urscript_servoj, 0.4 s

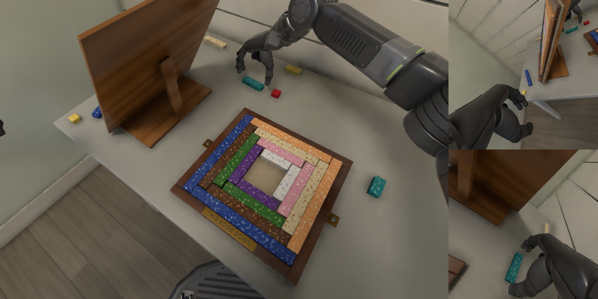R joints 94 15 -79 55 91 -59 -18, 675 -15 840, 0 0 -100, 58 82 0, 78, tips 15 1 124, 24 93 126, 6 93 125, -10 40 66, -22 39 59. L joints 117 111 -71 135 95 -85 25, 305 412 974, 0 0 -100, -100 0 0, 34, tips 15 -23 124, 24 -71 125, 6 -72 125, -10 -40 66, -22 -39 60. Torso joints 173. Base. Head 6 47. Camera 158 10 1239, 54 7 -84, 10 -99 -2
servoj([1.6480, 0.2600, -1.3762, 0.9678, 1.5843, -1.0305, -0.3103]) # right
rq_move(49) # right
set_thumb([0.015, 0.001, 0.124]) # right
set_index([0.024, 0.093, 0.126]) # right
set_middle([0.006, 0.093, 0.125]) # right
set_ring([-0.010, 0.040, 0.066]) # right
set_little([-0.022, 0.039, 0.059]) # right
servoj([2.0449, 1.9459, -1.2331, 2.3648, 1.6648, -1.4881, 0.4338]) # left
rq_move(165) # left
set_thumb([0.015, -0.023, 0.124]) # left
set_index([0.024, -0.071, 0.125]) # left
set_middle([0.006, -0.072, 0.125]) # left
set_ring([-0.010, -0.040, 0.066]) # left
set_little([-0.022, -0.039, 0.060]) # left
set_torso([0.173])
set_base([0.000, 0.000, 0.0000])
set_head([0.1057, 0.8214])

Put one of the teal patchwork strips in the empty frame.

servoj([1.6363, 0.2590, -1.3836, 0.9747, 1.5660, -1.0146, -0.3052]) # right
rq_move(45) # right
set_thumb([0.015, 0.000, 0.124]) # right
set_index([0.024, 0.093, 0.125]) # right
set_middle([0.006, 0.094, 0.125]) # right
set_little([-0.022, 0.039, 0.060]) # right
rq_move(164) # left
set_thumb([0.016, -0.022, 0.124]) # left
set_little([-0.021, -0.039, 0.060]) # left
set_base([0.000, 0.000, 0.0001])
